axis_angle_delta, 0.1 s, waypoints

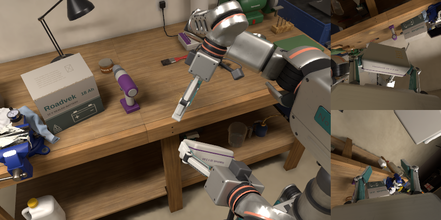R 473 -244 333, 48 5 -88, 56 75 35, 100. L 473 -96 309, 0 -94 -35, 85 -18 49, 113. Camera 667 284 886, -18 -69 -70, -94 32 -7

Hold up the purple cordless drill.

right position: 2.2 -6.6 -1.6; rotation: -0.31 0.29 -0.90 14.3
left position: 0.7 -1.1 -2.6; rotation: 0.00 -0.96 -0.30 20.2; gripper: 10.3
